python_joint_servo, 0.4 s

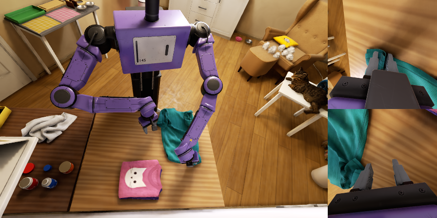R joints 60 40 88 121 -99 -94 -89, 368 -67 104, 11 8 -99, 37 -93 -3, 48. L joints 69 5 74 46 -88 -93 67, 590 142 26, 10 42 -90, -21 -88 -43, 22. Torso joints 808. Base. Camera 743 -157 883, -52 22 -82, 25 96 10
right.servo_j([1.050, 0.691, 1.530, 2.104, -1.720, -1.643, -1.558])
right.gripper.move(0.048)
left.servo_j([1.199, 0.081, 1.285, 0.794, -1.537, -1.618, 1.166])
left.gripper.move(0.022)
torso.move(0.808)
base.move(0.000, 0.000, 0.000)

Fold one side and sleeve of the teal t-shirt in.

left.servo_j([1.218, 0.091, 1.285, 0.832, -1.520, -1.646, 1.194])
